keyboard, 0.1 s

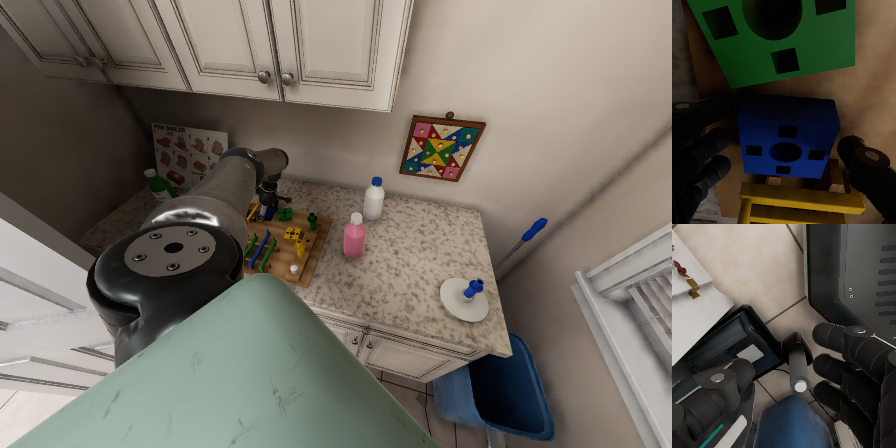R 238 1106 -305, -1 100 -1, -71 0 70, 40, tips 0 -30 145, 23 28 146, 0 28 146, -23 28 146. L -313 716 716, -30 95 7, -18 2 -98, 74, tips 0 47 145, 23 -45 147, 0 -45 147, -23 -45 147. Base. Head 45 48. Camera 1665, 0 74 67, 100 0 0

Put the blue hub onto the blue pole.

L> a1 f1 x3 thumb 0 -3 0 index 0 3 0 middle 0 3 0 ring 0 3 0
